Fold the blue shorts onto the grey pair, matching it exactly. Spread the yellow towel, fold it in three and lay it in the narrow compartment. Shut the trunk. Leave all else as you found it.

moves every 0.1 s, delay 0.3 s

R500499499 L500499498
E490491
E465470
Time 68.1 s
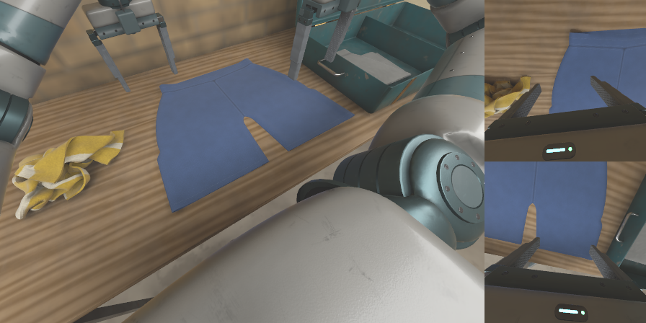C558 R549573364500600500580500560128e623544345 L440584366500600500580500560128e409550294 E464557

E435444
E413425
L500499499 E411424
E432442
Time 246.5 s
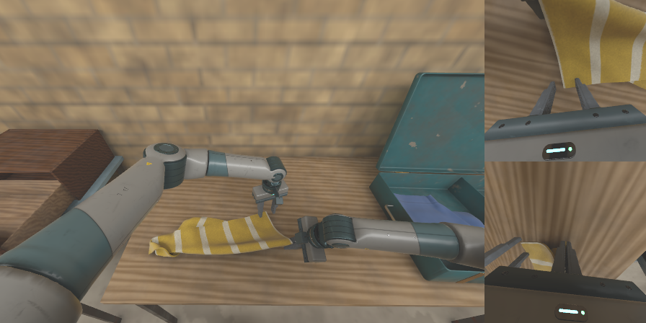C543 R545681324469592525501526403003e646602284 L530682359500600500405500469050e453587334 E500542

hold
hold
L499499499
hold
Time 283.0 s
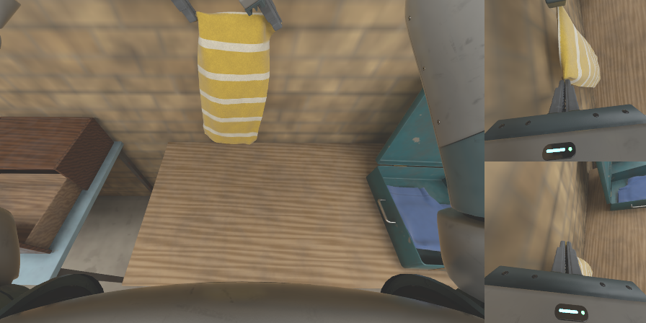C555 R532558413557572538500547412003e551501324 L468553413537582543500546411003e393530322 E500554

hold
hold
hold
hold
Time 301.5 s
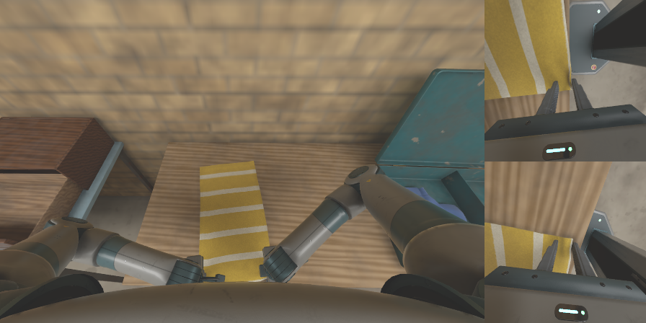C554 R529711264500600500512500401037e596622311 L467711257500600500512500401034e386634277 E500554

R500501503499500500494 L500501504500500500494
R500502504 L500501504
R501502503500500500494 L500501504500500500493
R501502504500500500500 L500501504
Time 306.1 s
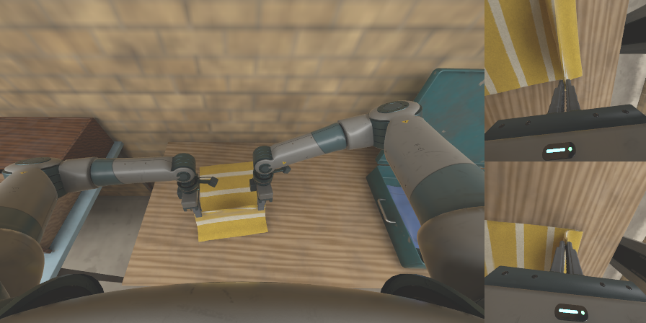C555 R523688321503598481511481402006e597584330 L460688314501598481511481402005e380603303 E500554

R499522516498500500500 L499521516498500500500
R498520515498500500500 L499520515498500500500
R499518512 L498518513498500500500
R499517511499500500500 L499516511
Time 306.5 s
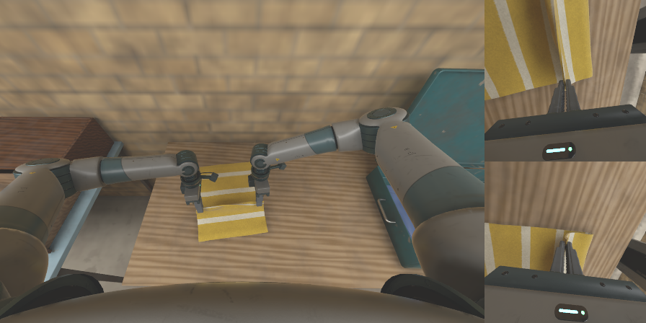C555 R522696328503597477511477403006e593588330 L460696321502597478511478403005e383606304 E500554

R499515510 L499514509499500500500
R499514508 L499513508
R500511507 L499512507
R500509506 L500510506
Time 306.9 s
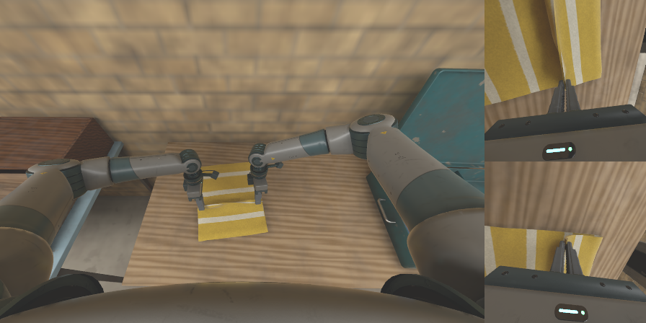C555 R522703333503597475511475404006e590593329 L459703326502597475511475404005e387608305 E500554

hold
R500503501 L500502501
hold
hold
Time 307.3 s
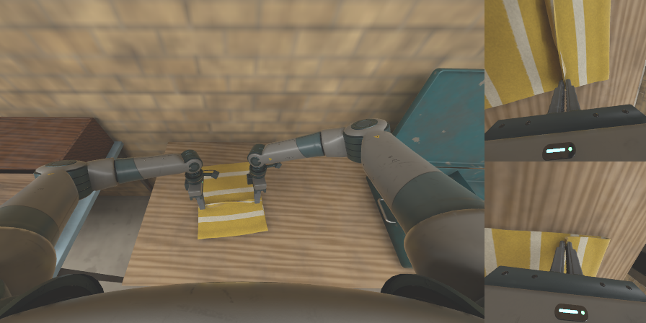C555 R521707336503597474511474404006e587596329 L459707328503597474511474404005e389610306 E500554

R501499499
hold
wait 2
L500498500
hold
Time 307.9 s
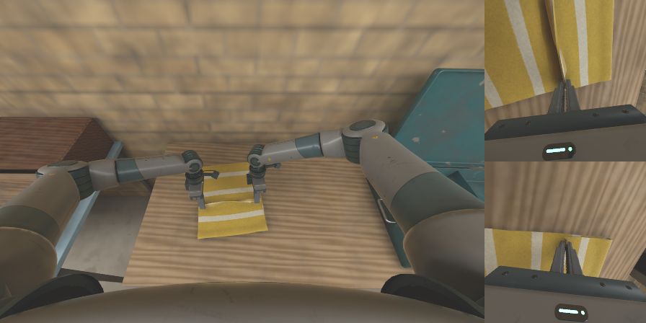C555 R521708336503597475511475404006e587596329 L459708329503597474511474404005e390610306 E500554

R501499500
hold
hold
R501499499
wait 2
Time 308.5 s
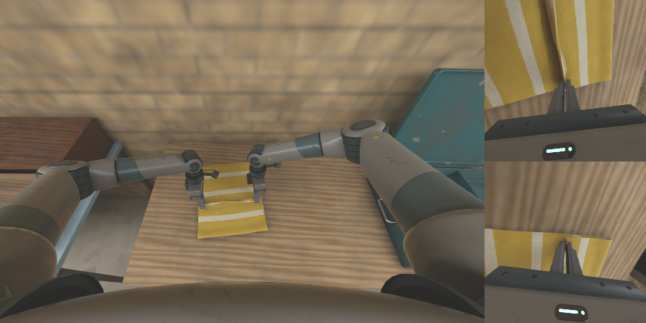C555 R521708336503597475511475404006e587596329 L459708329503597474511474404005e390610306 E500554

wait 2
R500499501501500500504 L500499501501500500504
R500499503502500500512 L500499503503500500513
R499498505503500500500 L500499505504500500500
R499498505503500500509 L501499506504500500508
R499498505503500500500 L501499506503500500500
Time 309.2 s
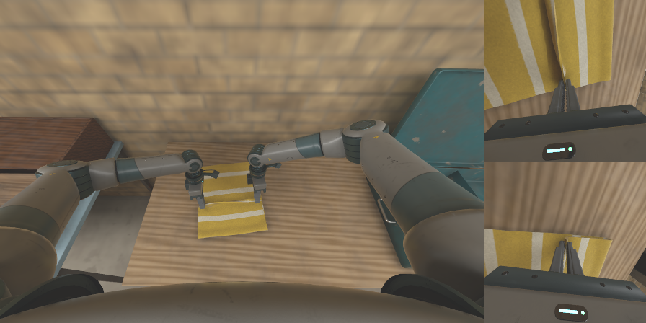C555 R521708337503597475511475404010e587596329 L458708329503597475511474404009e389610306 E500554

R499499505504500500509 L500499506504500501509
R499499506504500500500 L500499506504500501500
R499499506504500501500 L500499506504499501500
R499498509504500501500 L499499509504500500500e502496504
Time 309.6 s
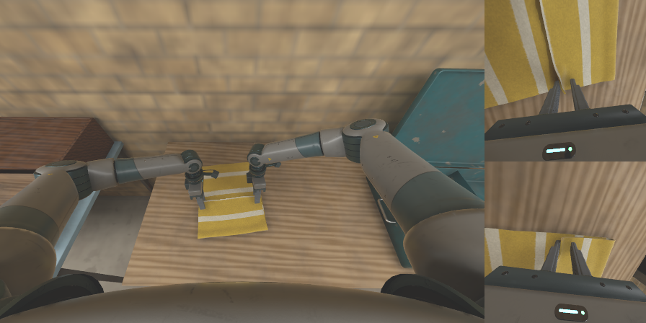C555 R521708339503598478511478403027e586596329 L458708331503598479511478403026e389610306 E500554

R499498513504500501500 L499498512504500500500
R499498516504500500500 L498498515504500500500
R498498517504500500500 L499498516504500501500
R498498516504500500500 L499498517504500501500
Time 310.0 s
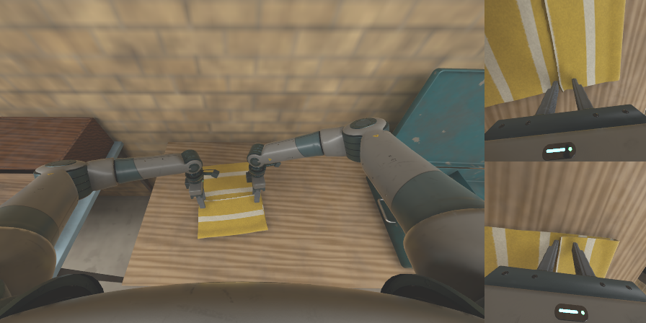C555 R520708341502598482511482402036e587595329 L458708334502599483512483402035e389609306 E500554

R498498517504500501500 L499498517504500501500
R499498516504500501500 L498498516504500500500
R499497516504500501505e494496503 L498497516504500500506
R499493517505500500500 L498493516505500500500
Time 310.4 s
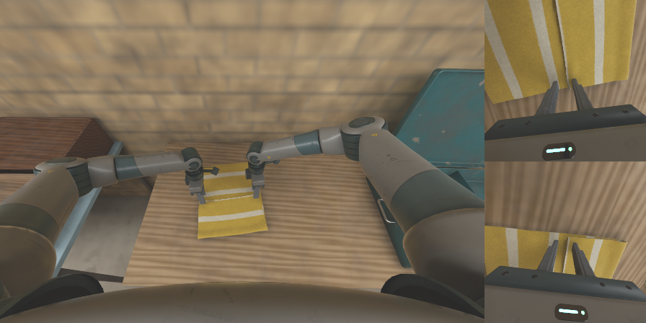C555 R520708347502599487511487402036e585594330 L458708340501599488512488401035e390608307 E500554

R498489517506500500500 L499488517506500501500
R498485517507500501500 L499484518507500501500
R498483517507500501500 L499483518507500501500
R499481518505500501500 L498482517
